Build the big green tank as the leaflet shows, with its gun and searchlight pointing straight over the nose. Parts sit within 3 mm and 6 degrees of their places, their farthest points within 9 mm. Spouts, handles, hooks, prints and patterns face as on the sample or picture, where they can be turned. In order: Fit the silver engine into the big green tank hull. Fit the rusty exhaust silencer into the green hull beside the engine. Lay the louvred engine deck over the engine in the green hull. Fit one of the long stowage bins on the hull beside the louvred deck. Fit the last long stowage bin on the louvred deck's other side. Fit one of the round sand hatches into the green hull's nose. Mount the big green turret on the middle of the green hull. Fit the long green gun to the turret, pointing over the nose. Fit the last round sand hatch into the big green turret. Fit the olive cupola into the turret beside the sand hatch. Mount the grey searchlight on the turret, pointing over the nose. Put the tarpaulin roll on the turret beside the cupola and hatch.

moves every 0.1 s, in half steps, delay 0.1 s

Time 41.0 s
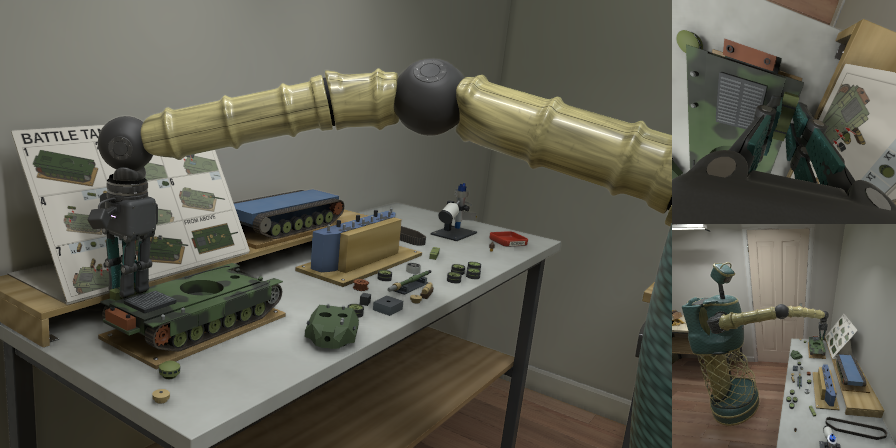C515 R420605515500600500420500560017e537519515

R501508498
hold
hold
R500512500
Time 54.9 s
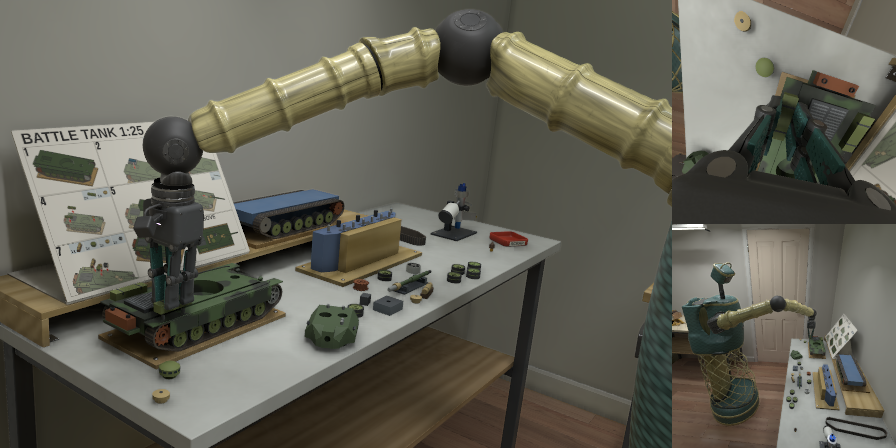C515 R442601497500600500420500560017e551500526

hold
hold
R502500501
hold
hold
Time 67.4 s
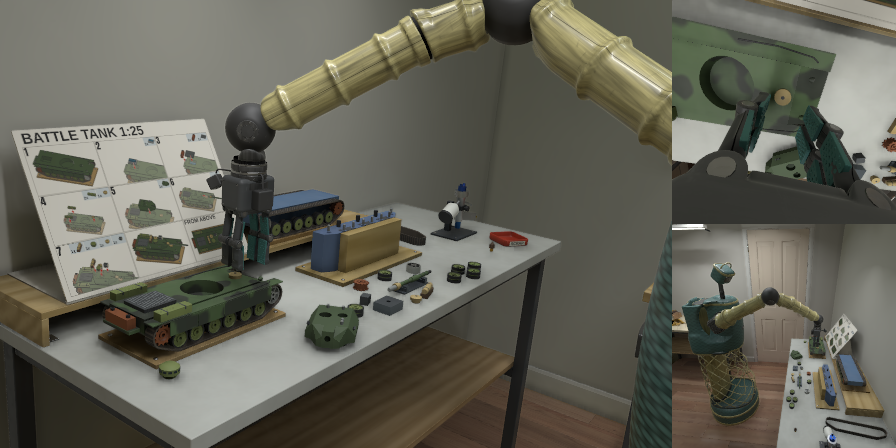C515 R467598541500600500572501569050e574480536

R559504478501538498509e529456490
R557502477501538498500
R557502477498538499510
R557504477498538499500
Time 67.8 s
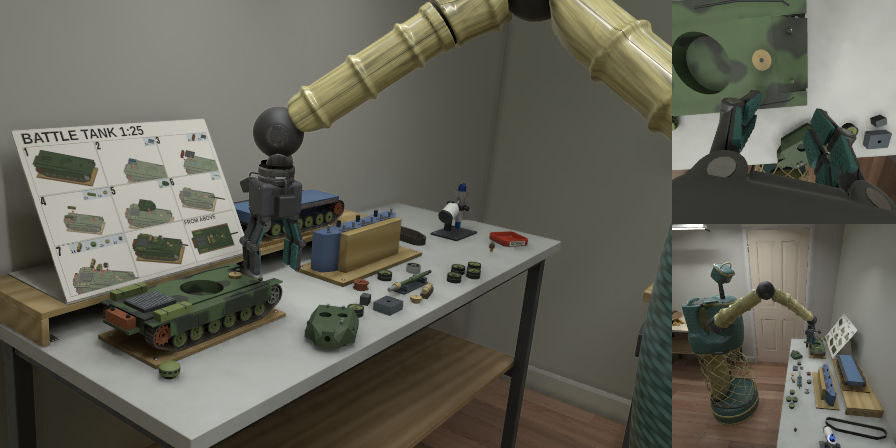C515 R480599536500600501589500546070e580470533

R559506478500536500510
R557508477500536500500
R557510477498538499510e518468481
R557516477498538499500e514472480
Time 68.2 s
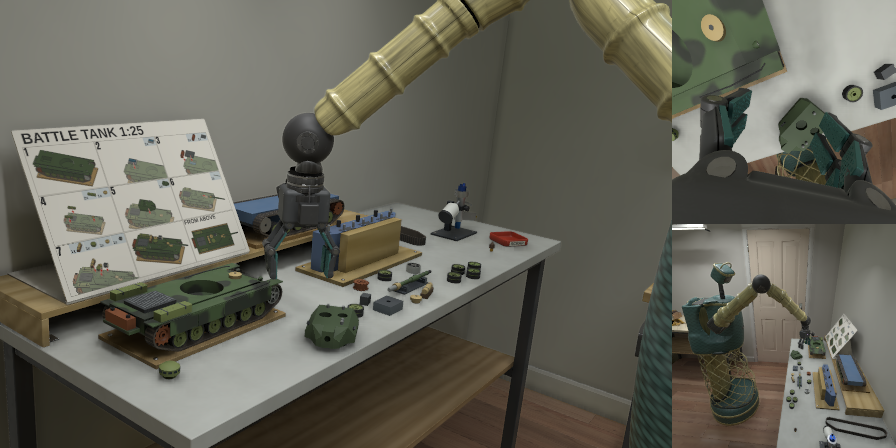C515 R493601532499600500598501519091e584461528

R558524480500536500507e505474475
R552536481500532500500
R540540483498526499500
R523538491500514497500
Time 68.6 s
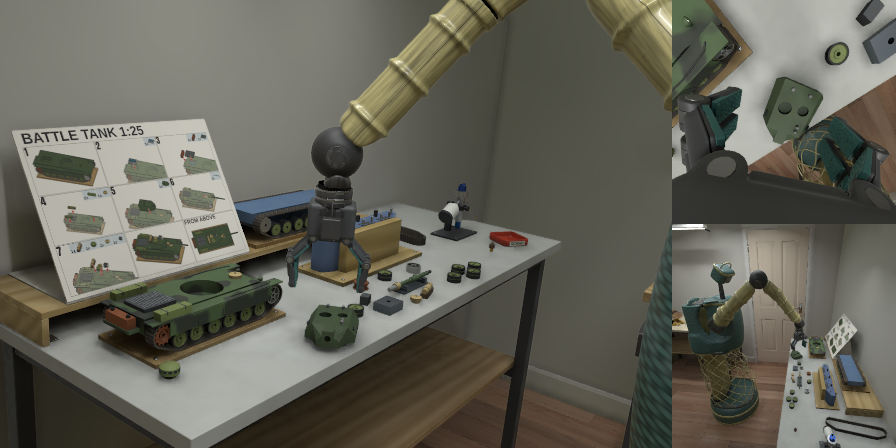C515 R504607527499600500600501493105e583457523

R507530498
R500516500
R498504499500500500500
hold
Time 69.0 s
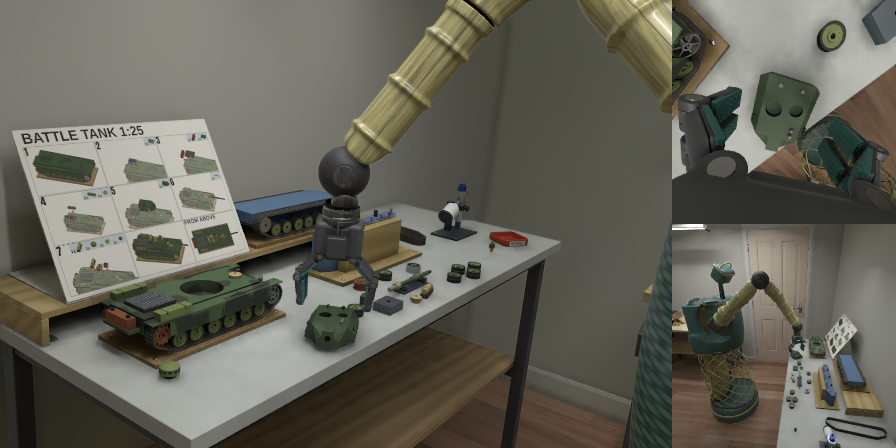C515 R506612527500600500599500489105e580459522

hold
R500500500
hold
R500502500500500500496
R501508498
R503516497
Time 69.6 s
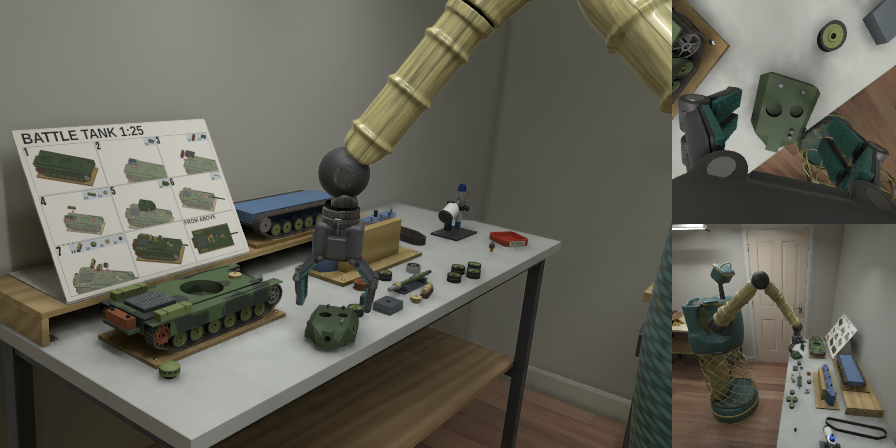C515 R506613527500600500599500489101e580459522

R500524497
R498528499e485518506
R500530500e486518507
R500530500e486516504
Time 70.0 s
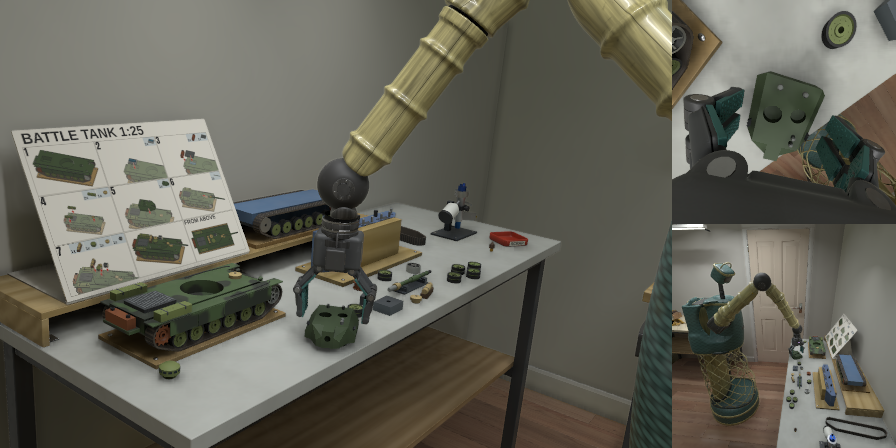C515 R506619527500600500599500489101e577463523

R501526498
R501520498
R500510500
hold
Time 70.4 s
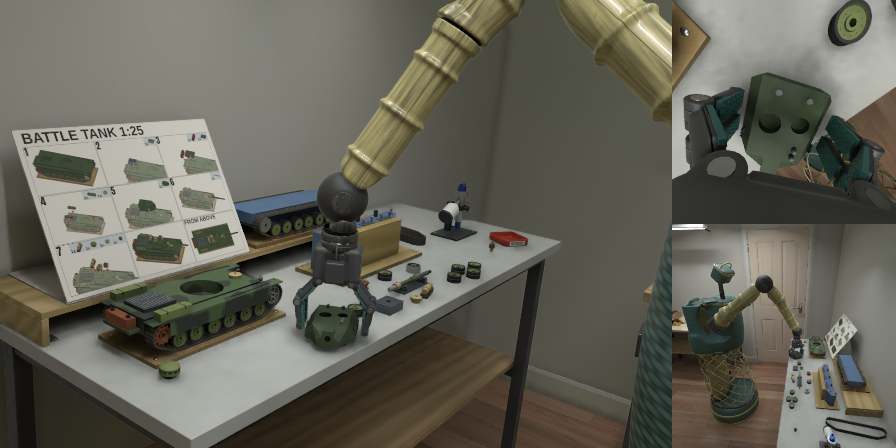C515 R506623526500600500599500489101e574465523

hold
hold
R498500499500500500484
hold
hold
